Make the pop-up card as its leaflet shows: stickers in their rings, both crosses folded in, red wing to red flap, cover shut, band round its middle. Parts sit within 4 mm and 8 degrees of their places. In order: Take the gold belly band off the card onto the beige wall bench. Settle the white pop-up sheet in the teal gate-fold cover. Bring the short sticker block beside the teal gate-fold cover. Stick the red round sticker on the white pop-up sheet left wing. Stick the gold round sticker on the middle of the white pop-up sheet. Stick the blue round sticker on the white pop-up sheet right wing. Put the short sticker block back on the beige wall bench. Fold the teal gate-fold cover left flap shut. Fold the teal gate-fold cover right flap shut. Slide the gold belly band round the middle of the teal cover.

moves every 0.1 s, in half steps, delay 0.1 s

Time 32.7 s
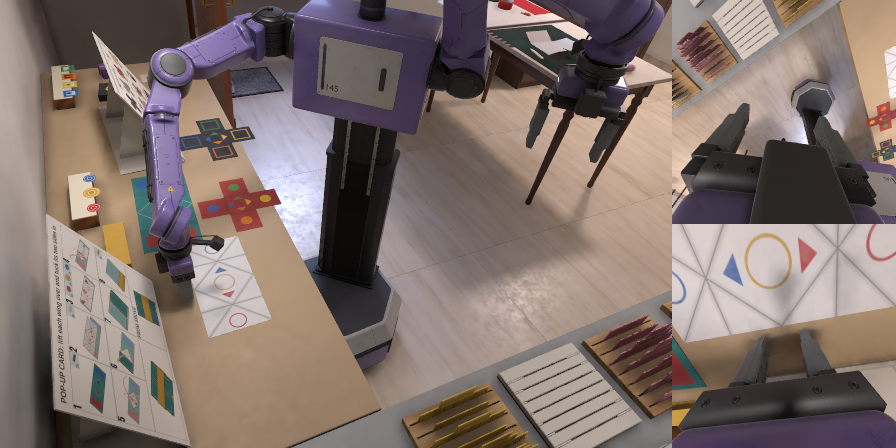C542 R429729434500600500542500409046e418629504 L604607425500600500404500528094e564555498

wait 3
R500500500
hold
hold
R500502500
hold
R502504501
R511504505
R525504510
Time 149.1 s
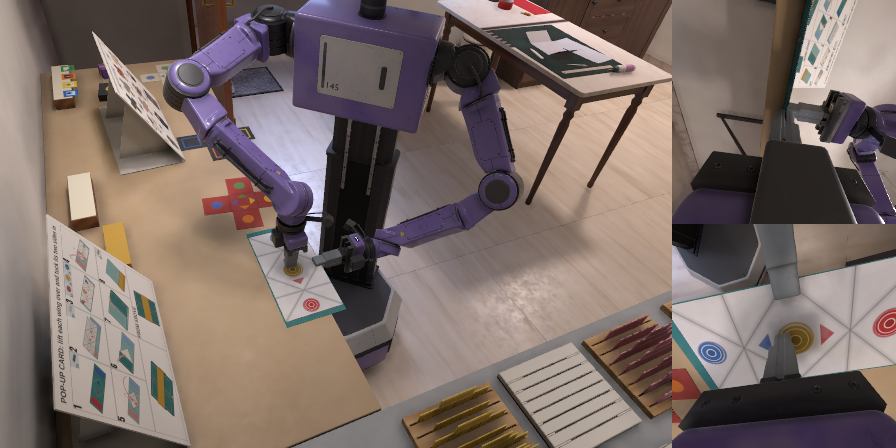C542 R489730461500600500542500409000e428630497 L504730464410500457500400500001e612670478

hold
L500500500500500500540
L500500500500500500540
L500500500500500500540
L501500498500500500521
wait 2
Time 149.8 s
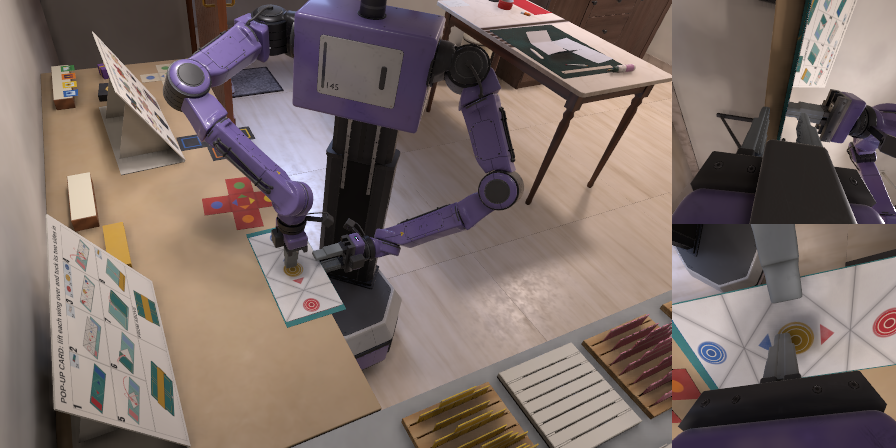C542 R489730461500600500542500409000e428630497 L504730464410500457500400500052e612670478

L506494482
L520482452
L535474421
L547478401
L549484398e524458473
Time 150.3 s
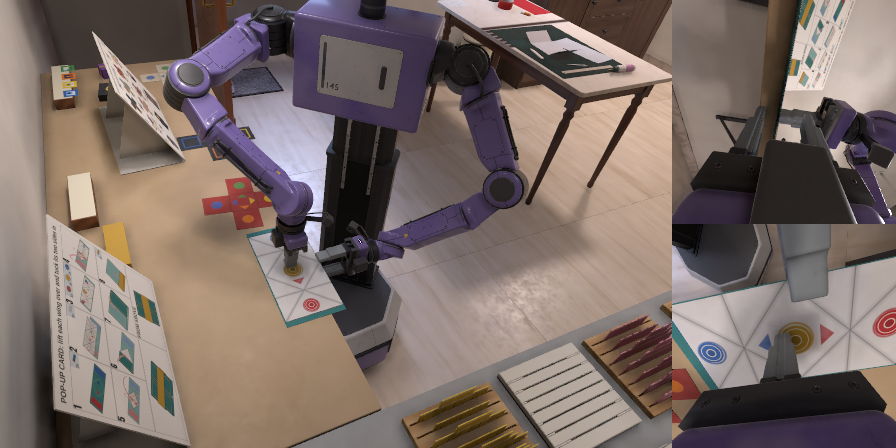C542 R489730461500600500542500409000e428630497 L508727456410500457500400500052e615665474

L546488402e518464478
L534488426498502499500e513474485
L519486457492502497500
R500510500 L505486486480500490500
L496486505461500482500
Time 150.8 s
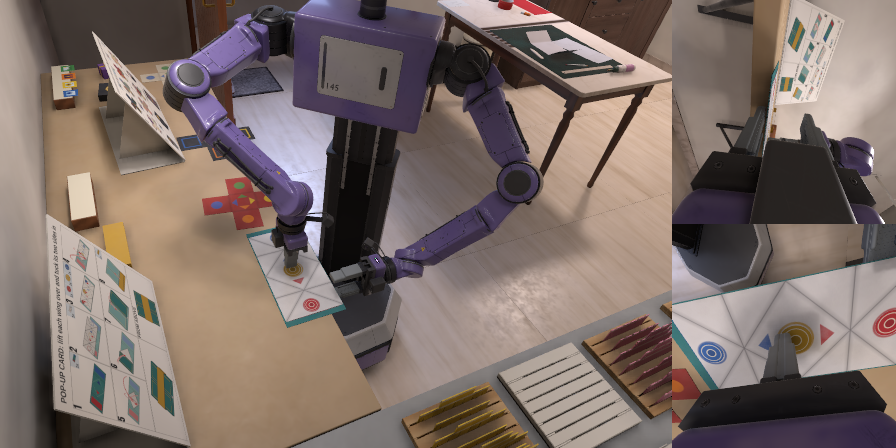C542 R489730461500600500542500409000e428630497 L516724440409500458498400504052e618659471

R500512500 L493486513444498475500
L491486516435500470500
L490488520433500469500
L490490520435500470500e513510517
L489492522437500471500e512512518
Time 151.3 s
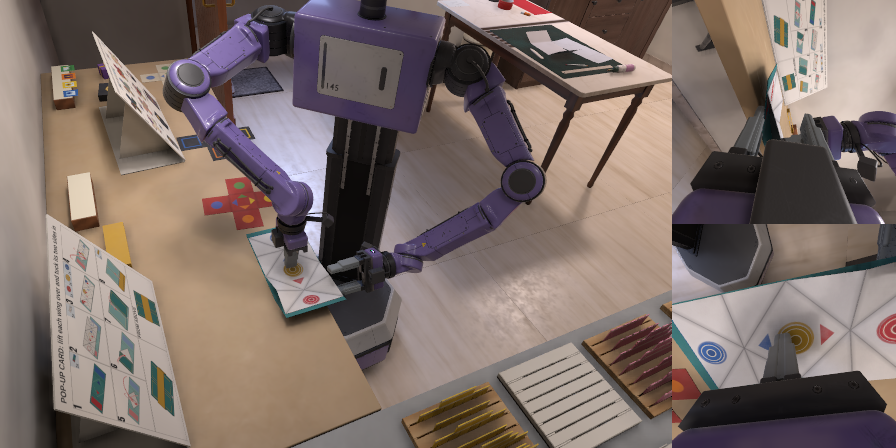C542 R489730461500600500542500409000e428630497 L514721443410500457480412543052e621660473

L489494522437500471500e510514517
L491498516438502470500e507512515
L495504506440502471500
L498508499441502472500
L501510496443500473500
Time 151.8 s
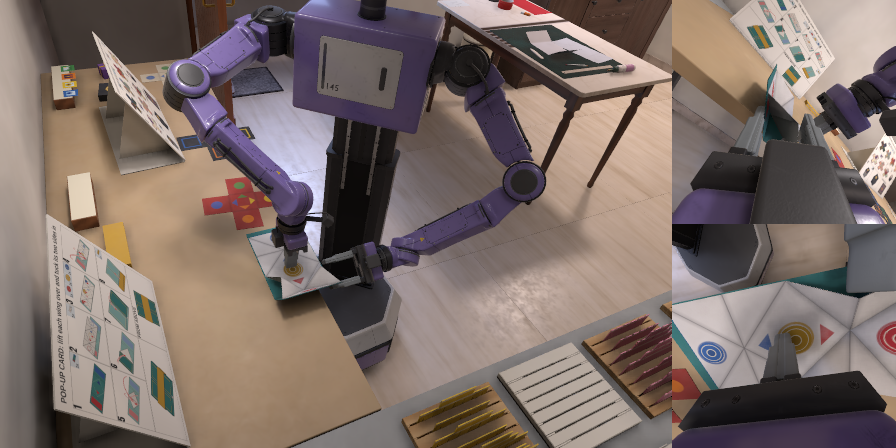C542 R489730461500600500542500409000e428631497 L513721446409500458463451579052e622662476

L502510494443500473500
L503510492443500473500
L502508494452500478500
hold
L500502497489500495460
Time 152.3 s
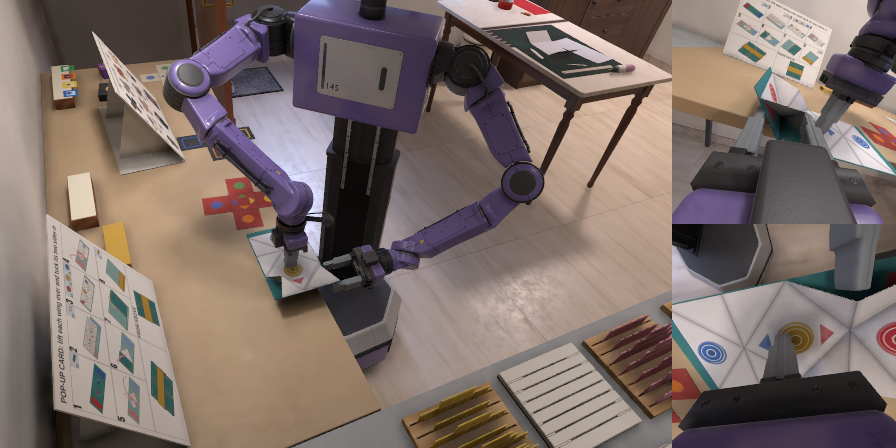C542 R489730461500600500542500409000e428631497 L513723445409500458458489590052e622664477

L500500497498500499460
L501502498500500500460
hold
L501502498
hold
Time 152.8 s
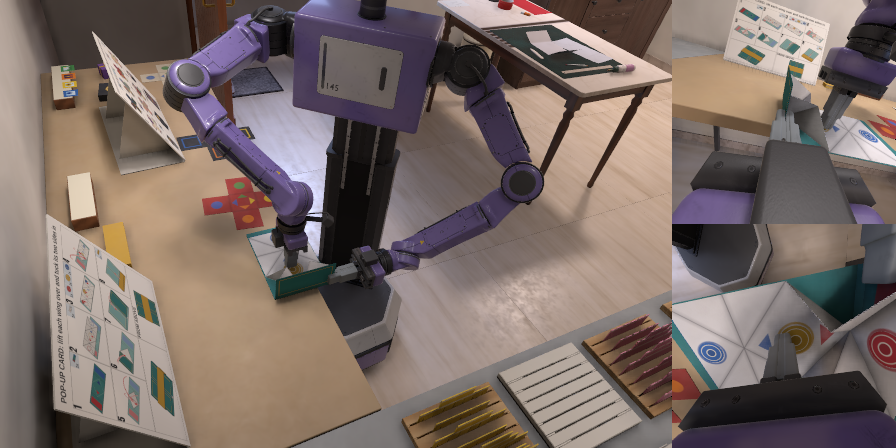C542 R489730461500600500542500409000e428631497 L513723445409500458458491590000e622664477

hold
hold
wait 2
L499502502487500493500
L497500508474500488500
L495500511465500484500e505510514
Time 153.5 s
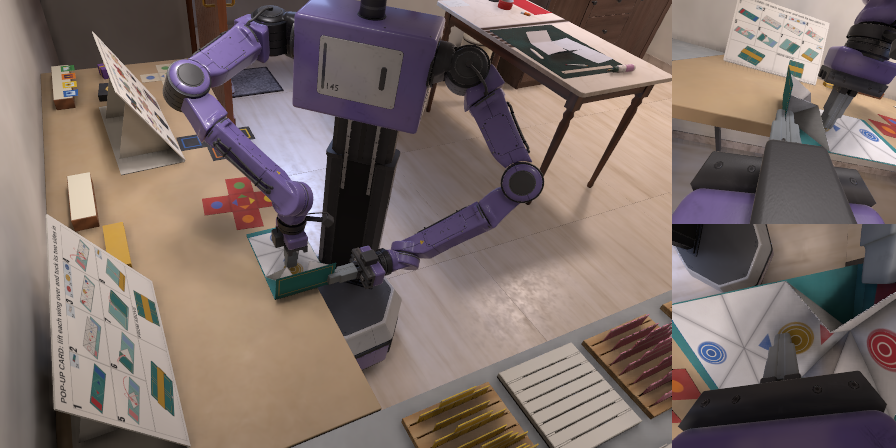C542 R489730461500600500542500409000e428631497 L513722446409500458458501591000e622664478

L495502511463500483500e505512516
L495502511463500483500
L495502511463500483500
L495504511463500483500
L495504511463500483500
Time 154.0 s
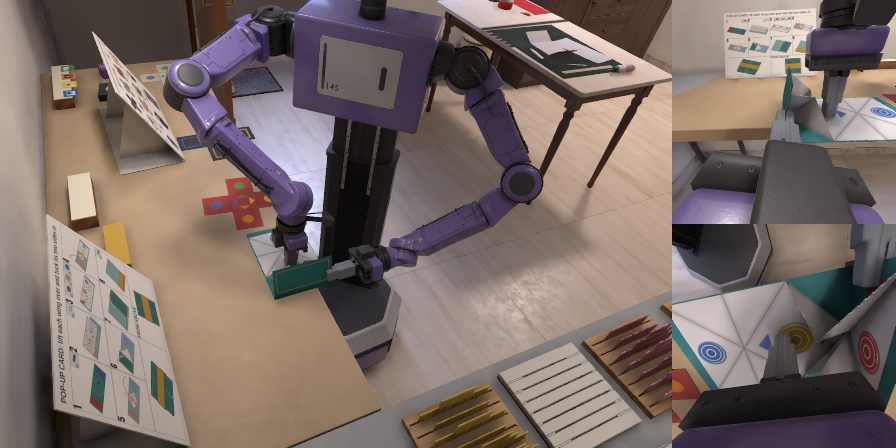C542 R489730461500600500542500409000e428631497 L512723448409500458459528587000e623666481

L495504511461500482500
L495506511461500482500
L496506509463500483500
L495506511463500483500
L496506509463500483500
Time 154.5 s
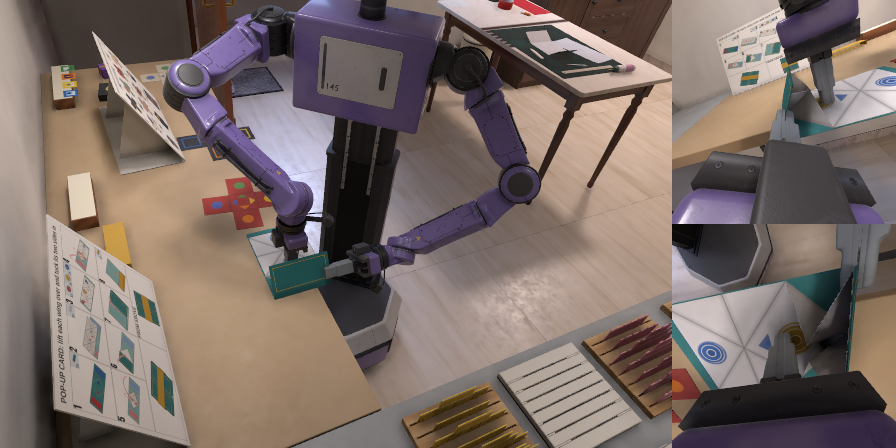C542 R489730461500600500542500409000e428631497 L510724451409500457466559573000e622668482

L496506509465500484500
L497504508475500490500
L498502503486500492500e502506511
L499500502489500495500
L500500500485500494500
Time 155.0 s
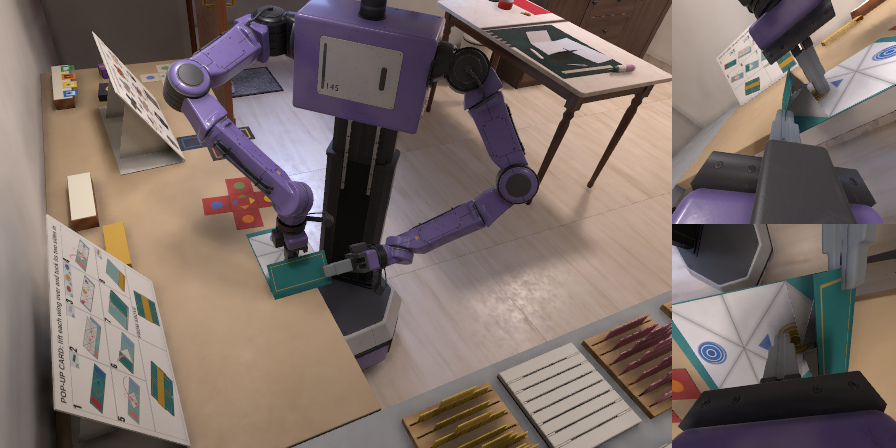C542 R489730461500600500542500409000e428630497 L510725452410500457471572563000e622670484

L498500499481500492500
L500500497478500489500
L501500496478500489500
L501502496477500491500
L502502494477500491500
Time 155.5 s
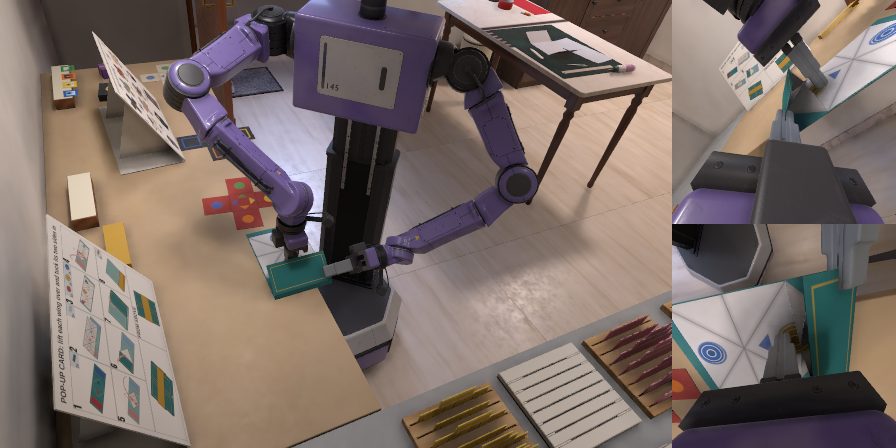C542 R489730461500600500542500409000e428630497 L510725451410500457477584550000e623670485

L502502494480500490500
L502502494481502492500
L502504494481500492500
L502504494481500492500
L502504494481500492500
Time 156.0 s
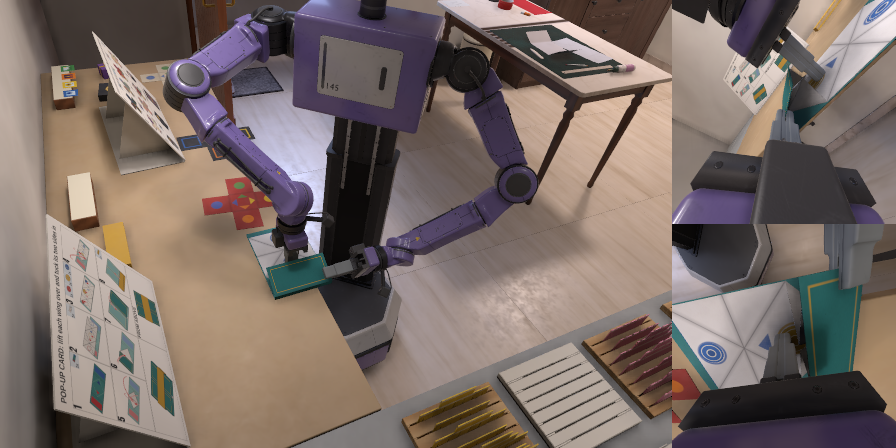C542 R489730461500600500542500409000e428630497 L510725451410500457482591538000e622670486

L503506492481500492500
L503506492481500492500
hold
hold
L501498496509500504500
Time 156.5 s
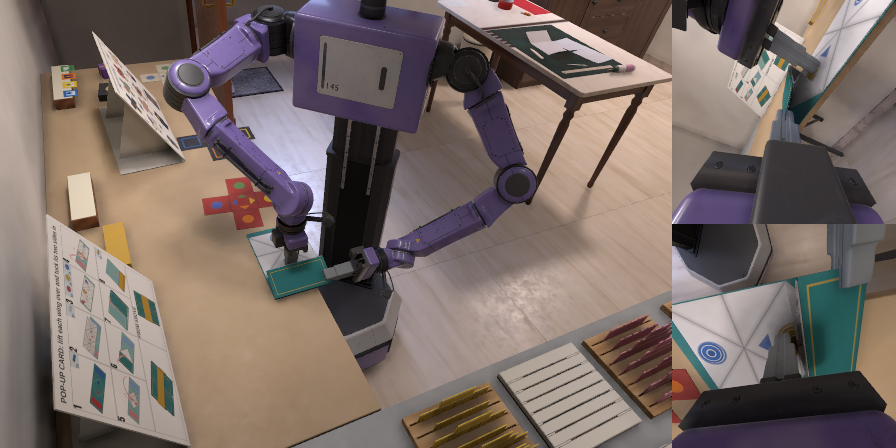C542 R489730461500600500542500409000e428630497 L511726450409500457487595528000e622671486

L501496496522500511500
L501494496533500516500e504496495
L501494496533500516500
L501496496523500512500
hold
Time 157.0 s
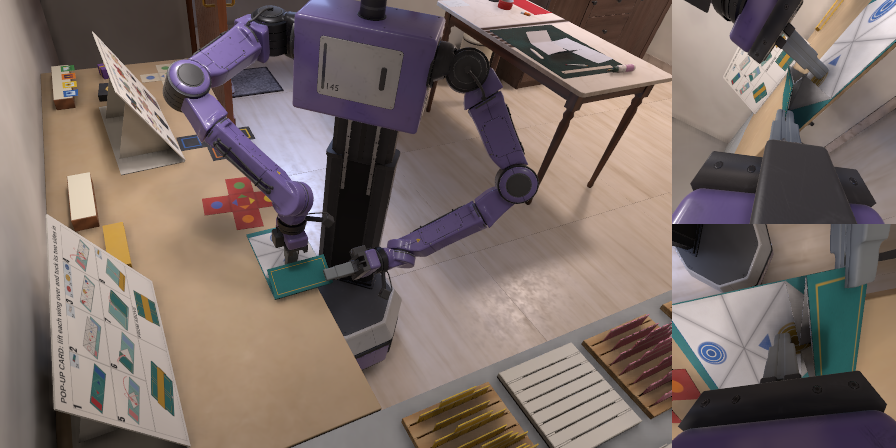C542 R489730461500600500542500409000e428631497 L511725449409500457478586546000e623670485

hold
L501500498500500500500
hold
hold
L500498497511500505500
L501496496520500510500
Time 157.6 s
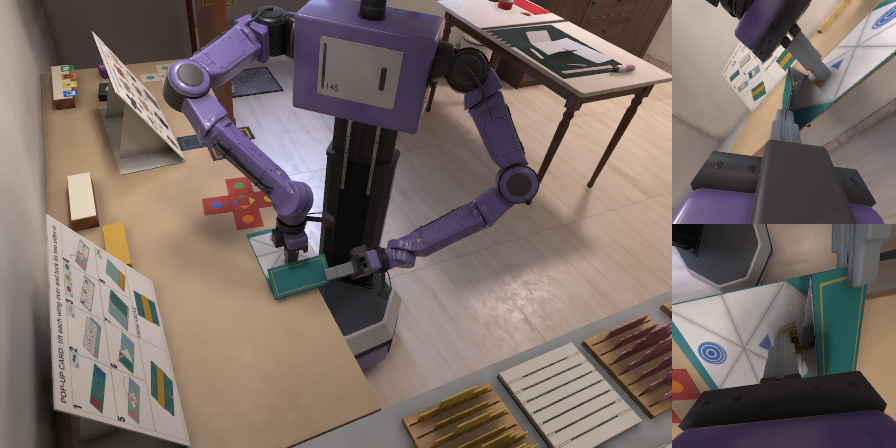C542 R489730461500600500542500409000e428631497 L511725449409500458478585547000e623670485

L501496496520500510500
L500498497511500505516
hold
hold
L500502500
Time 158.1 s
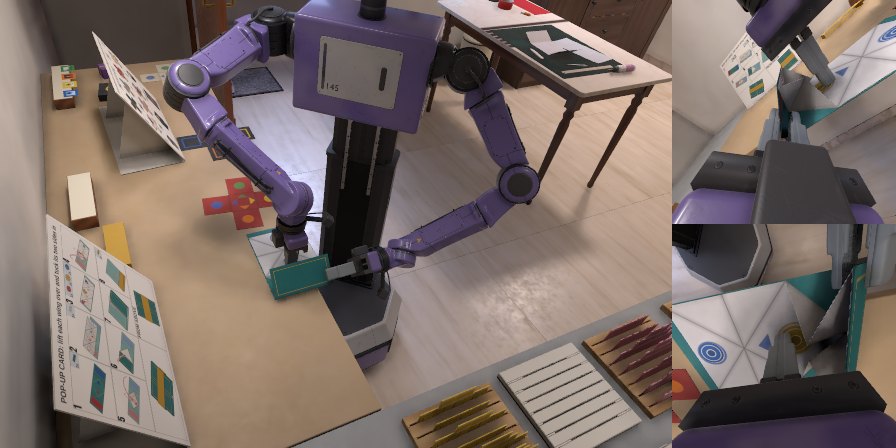C542 R489730461500600500542500409000e428631497 L511724449409500457474579555016e623669484

L502502501
L511502505
L521502508
L532502513
L538502515
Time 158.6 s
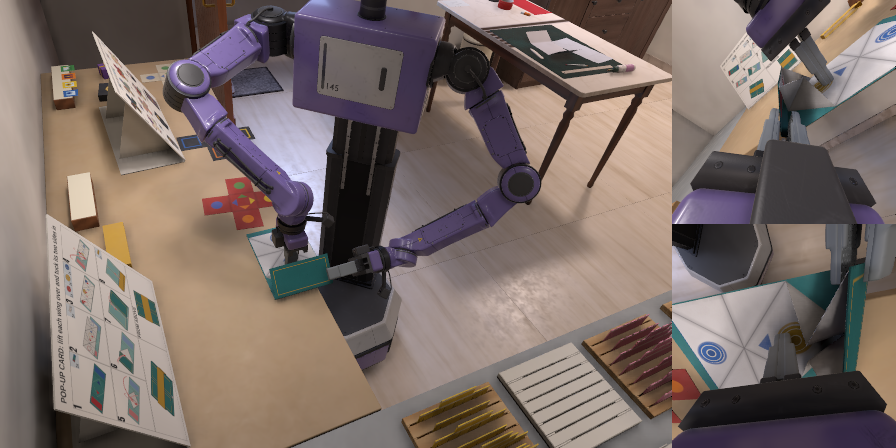C542 R489730461500600500542500409000e428631497 L513725450409500458474579555016e625668484

L535502516
L531502508494500498540
L526510484466500485540e510498510
L525520459433500469540e500504507
L525528442410500457538e492510504
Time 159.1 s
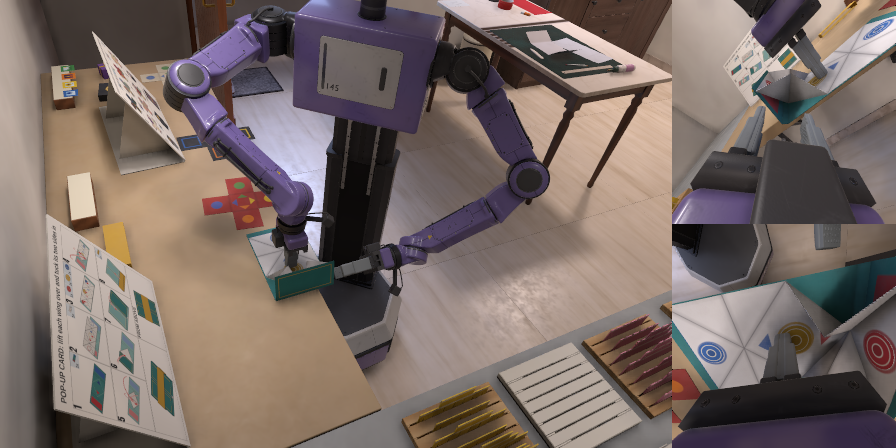C542 R489730461500600500542500409000e428631497 L521726450410500457480589541071e628666486

L517528439408500456500e486512499
L493520445435500470500
L463510459467500484500
L445502487491500496500
L444500516
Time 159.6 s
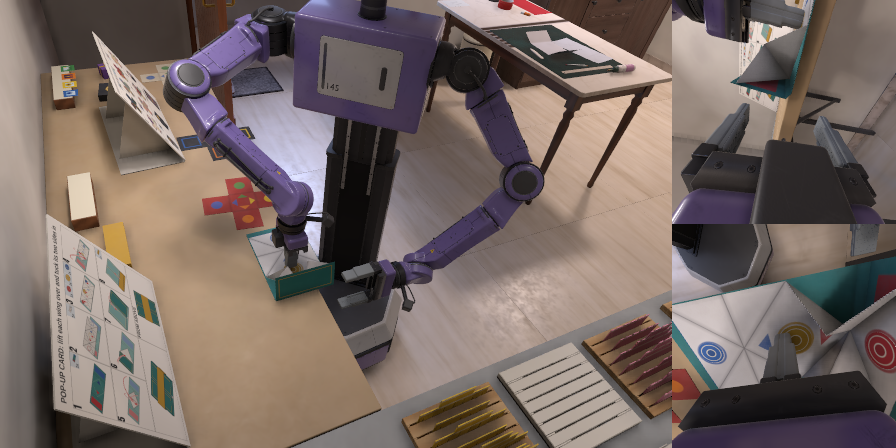C542 R489730461500600500542500409000e428631497 L518730440409500458500600499094e623670485

L454502543
L462502559
L467502563e499522532
L470500562500500500476
L475500551
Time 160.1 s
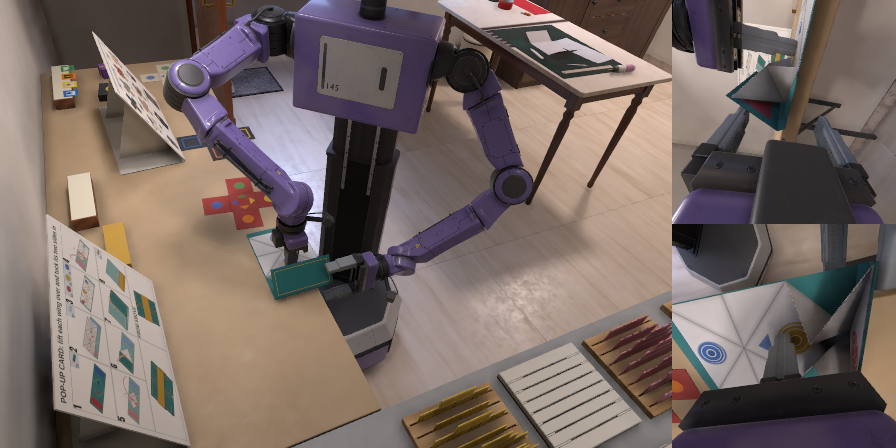C542 R489730461500600500542500409000e428631497 L510730450409500458500600500094e621674489

L481500540500500500460
L484500528502500501470
L488502523501500498482
L490502517
L492502514500500500496
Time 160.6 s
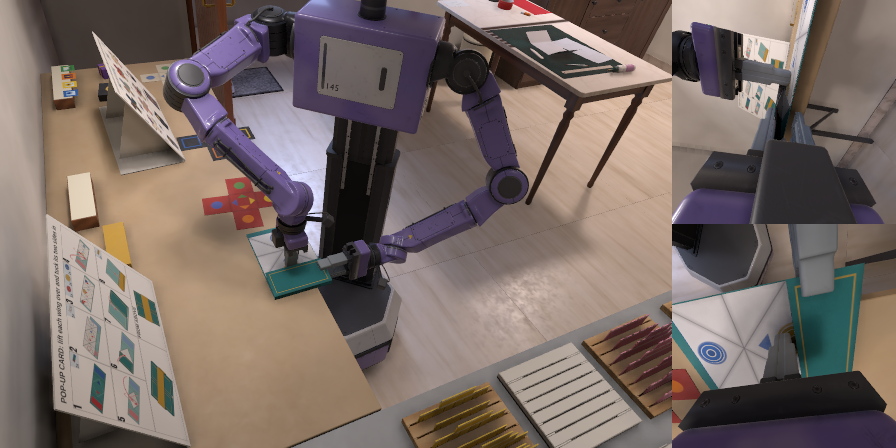C542 R489730461500600500542500409000e428631497 L507730458409500457500600500024e620676492

L496502509
L496502505500500500480
hold
hold
hold
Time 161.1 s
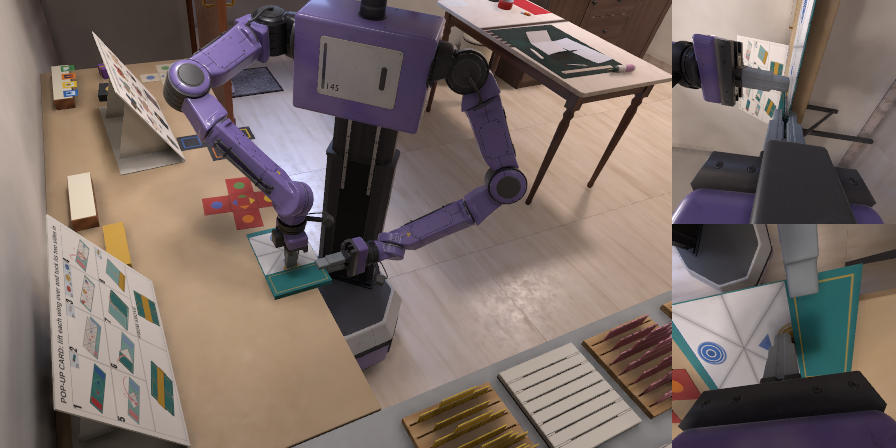C542 R489730461500600500542500409000e428631497 L506729460410500457500600499007e620677493

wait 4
R504480488
R510464475
R519466460 L500502500
R522488459
R516508467
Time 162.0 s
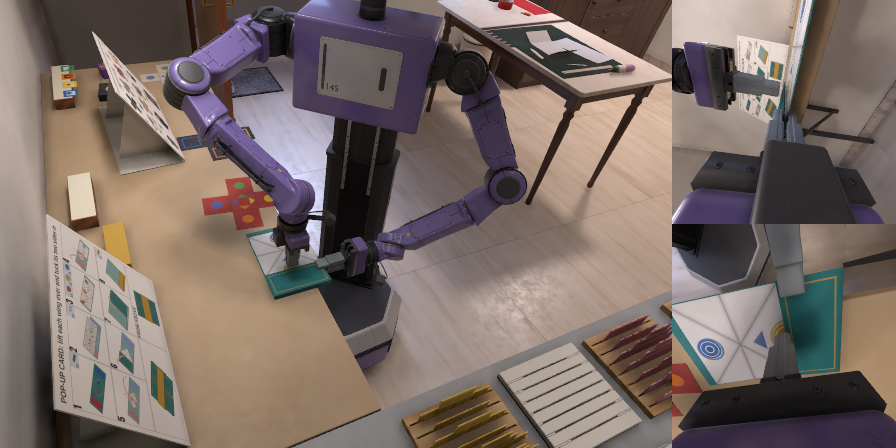C542 R492726456500600500542500409000e430629495 L506729460410500457500600499007e620677493

R508518481
R502520494
R500518500
R500512500
hold
